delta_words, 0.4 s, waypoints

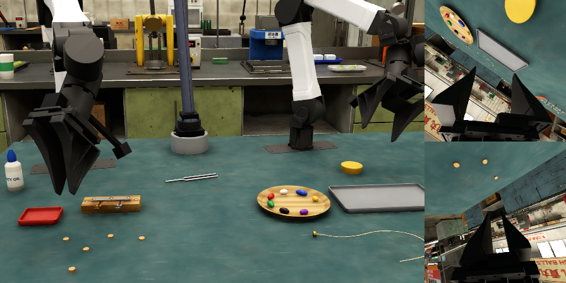R -226 276 642, -14 66 -74, 93 -17 -33, 24. L 366 275 948, -25 68 -69, 90 43 10, 75. Camera 390, 0 30 95, 100 0 0

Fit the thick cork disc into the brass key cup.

R right 13 down 57 near 40 tipaway 3 cw 4 tipleft 8
